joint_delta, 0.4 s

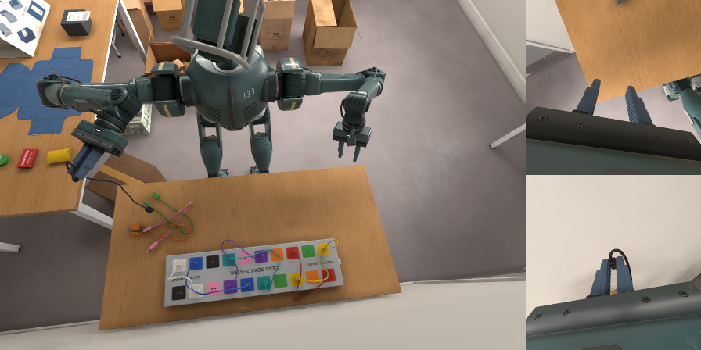R joints 147 77 -107 139 -137 95 76, 417 -368 476, 88 -47 -9, -47 -88 -1, 11. L joints 135 98 -103 136 -90 105 1, 315 397 256, 34 12 -93, -52 -80 -30, 42. Torso joints 308. Base. Camera 711 19 1045, -40 8 -91, 10 99 4

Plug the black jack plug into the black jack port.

R499540522497508487455489 L500501500500499500499500 B500500500
